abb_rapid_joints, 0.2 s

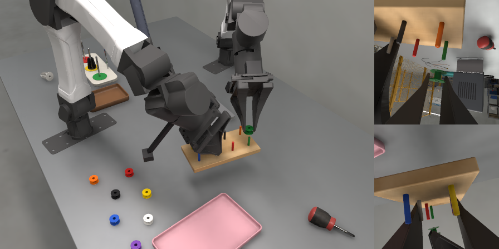R joints 8 5 112 32 47 -48, 421 -152 108, 27 73 -62, -93 35 1, 44. L joints 45 29 73 27 95 3, 465 -88 153, 61 -48 -63, 64 77 2, 19. Camera 790 -563 616, -57 52 -63, 67 74 0
T_ROB_R: MoveAbsJ [8.4,5.1,111.7,31.8,46.7,-47.9], vmax, fine, tool0;
T_ROB_R: g_MoveTo 43.9;
T_ROB_L: MoveAbsJ [45.2,29.1,73.1,27.3,95.2,2.6], vmax, fine, tool0;
T_ROB_L: g_MoveTo 19.2;

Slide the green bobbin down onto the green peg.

T_ROB_R: g_MoveTo 33.9;
T_ROB_L: MoveAbsJ [44.8,29.3,73.3,27.3,95.0,2.5], vmax, fine, tool0;
T_ROB_L: g_MoveTo 9.2;
